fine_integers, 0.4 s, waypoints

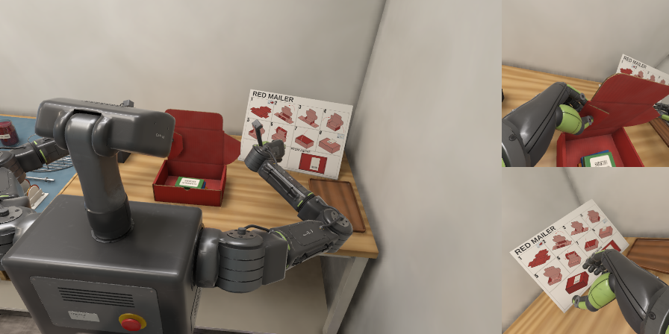R 657 -261 984, 82 36 -45, 41 -91 1, 60, tips 15 9 124, 21 84 125, 4 84 125, -13 85 122, -27 87 109. L 630 78 995, 7 -86 -51, -100 -8 0, 1, tips 15 -36 124, 26 -51 124, 4 -53 124, -12 -55 120, -27 -51 109. Base. Camera -355 -233 1587, 82 1 -57, 7 -100 7
65707,-26086,98437,-24532,-5336,-15199,5984,1517,903,12414,2139,8361,12521,380,8413,12487,-1271,8485,12196,-2725,8652,10942,62968,7819,99509,16680,-15372,9507,97,1541,-3574,12390,2582,-5064,12436,374,-5278,12441,-1234,-5465,12050,-2704,-5070,10942,0,0,0

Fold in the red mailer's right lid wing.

65930,-26550,97949,-24442,-4762,-15572,6002,1528,878,12406,2135,8378,12521,383,8430,12490,-1268,8502,12197,-2726,8646,10944,62956,7760,99528,16663,-15377,9538,0,1791,-6123,11272,1947,-3634,11754,428,-4626,12141,-1215,-5314,11987,-2711,-5062,10942,-8,0,-1
